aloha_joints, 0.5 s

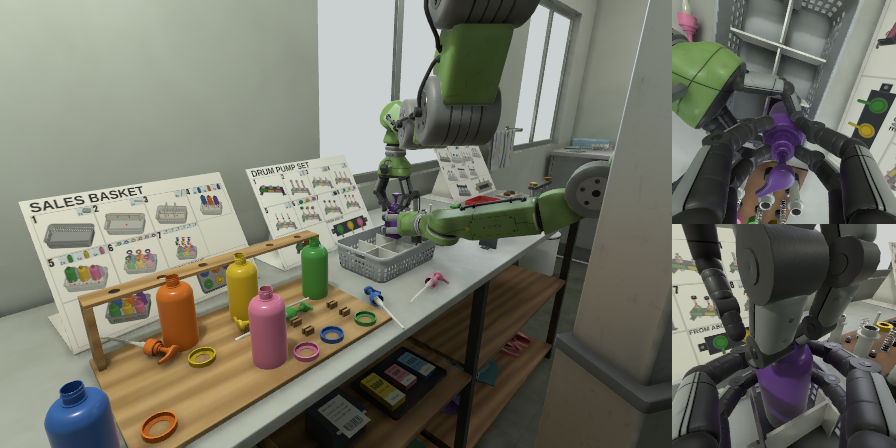R joints -40 -5 35 43 78 39 2, 613 71 937, 97 9 -24, 9 -100 0, 47, tips 19 -31 146, 18 31 146, -18 35 146, -18 -35 146. L joints -12 21 49 27 139 120 16, 604 83 987, -1 0 -100, 71 70 -1, 22, tips 18 19 147, 18 -19 147, -18 -20 147, -18 19 146. Torso joints 837. Base. Camera -375 493 1276, 92 -22 -31, -23 -97 0
[-0.216, 0.362, 0.852, 0.474, 2.428, 2.096, 0.281, 0.17, 0.018, 0.019, 0.147, 0.018, -0.019, 0.147, -0.018, -0.020, 0.147, -0.018, 0.019, 0.146, -0.705, -0.090, 0.603, 0.744, 1.355, 0.687, 0.034, 0.37, 0.019, -0.031, 0.146, 0.018, 0.031, 0.146, -0.018, 0.035, 0.146, -0.018, -0.035, 0.146, 0.837, 0.000, 0.000, 0.000]

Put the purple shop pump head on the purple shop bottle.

[-0.206, 0.429, 0.871, 0.326, 2.471, 1.994, -0.618, 0.18, 0.018, 0.019, 0.147, 0.018, -0.019, 0.147, -0.018, -0.003, 0.141, -0.018, 0.005, 0.142, -0.703, -0.093, 0.604, 0.747, 1.356, 0.684, 0.037, 0.25, 0.018, -0.010, 0.140, 0.018, 0.001, 0.136, -0.018, 0.000, 0.134, -0.018, 0.000, 0.134, 0.837, 0.000, 0.000, 0.000]
